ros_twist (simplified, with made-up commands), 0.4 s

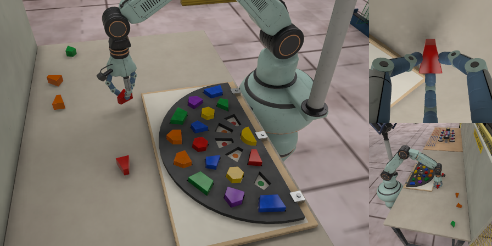R 559 32 65, 0 0 -100, 23 -97 0, 27, tips 0 -21 146, 18 11 146, -19 11 146. Base. Camera 583 918 742, -19 -70 -69, -97 24 2

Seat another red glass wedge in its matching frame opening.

twist: {linear: {x: -0.143, y: 0.074, z: 0.032}, angular: {x: 0.01, y: 0.02, z: 0.47}}
gripper: {position: 0.012}
thumb: {thumb_x: 0.000, thumb_y: 0.000, thumb_z: 0.000}
index: {index_x: 0.000, index_y: 0.000, index_z: 0.000}
middle: {middle_x: 0.000, middle_y: 0.000, middle_z: 0.000}
cmd_vel: {linear: {x: 0.000, y: 0.000}, angular: {z: 0.000}}
